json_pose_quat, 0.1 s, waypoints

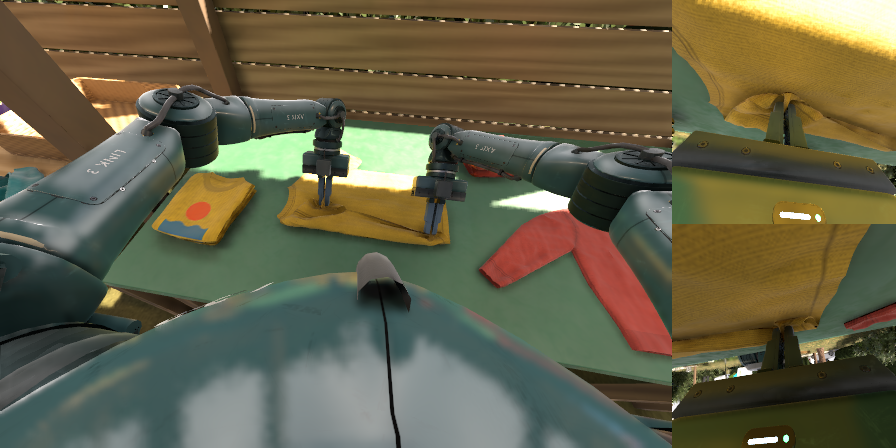R 440 -170 27, -71 1 -70, -1 -100 0, 4. L 491 101 28, -48 0 -88, -1 -100 0, 4. Base. Head 9 54. Camera 101 11 476, 58 9 -81, 15 -99 0
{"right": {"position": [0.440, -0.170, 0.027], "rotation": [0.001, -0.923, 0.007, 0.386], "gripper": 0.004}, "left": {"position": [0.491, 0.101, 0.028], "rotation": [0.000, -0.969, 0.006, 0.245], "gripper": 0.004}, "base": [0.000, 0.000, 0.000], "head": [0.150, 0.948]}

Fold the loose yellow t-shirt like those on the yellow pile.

{"right": {"position": [0.440, -0.171, 0.027], "rotation": [0.000, -0.925, 0.007, 0.381], "gripper": 0.003}, "left": {"position": [0.492, 0.101, 0.027], "rotation": [0.004, -0.970, 0.005, 0.244], "gripper": 0.002}, "base": [0.000, -0.001, 0.000], "head": [0.149, 0.947]}
